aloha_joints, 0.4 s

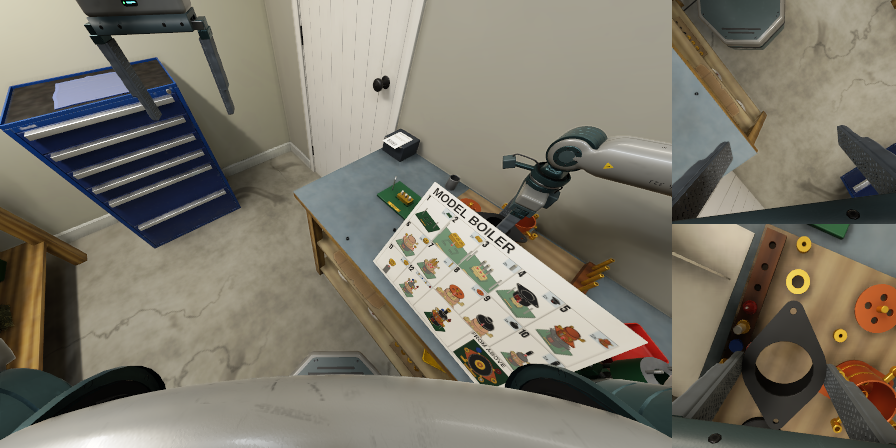R joints 99 74 -112 110 -92 77 -13, 507 -474 133, 0 0 -100, 76 -65 0, 96. L joints 128 45 -107 99 -63 97 -119, 566 274 443, 0 0 -100, -16 99 0, 128. Torso joints 743. Base. Camera 128 -2 659, 59 0 -80, 0 -100 0
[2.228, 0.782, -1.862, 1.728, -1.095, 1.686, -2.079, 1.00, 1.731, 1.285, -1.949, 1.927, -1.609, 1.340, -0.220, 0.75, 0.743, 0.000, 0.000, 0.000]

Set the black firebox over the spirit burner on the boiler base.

[2.227, 0.783, -1.860, 1.728, -1.096, 1.687, -2.079, 1.00, 1.761, 1.113, -1.900, 1.834, -1.528, 1.393, -0.094, 0.71, 0.743, 0.000, 0.000, 0.000]
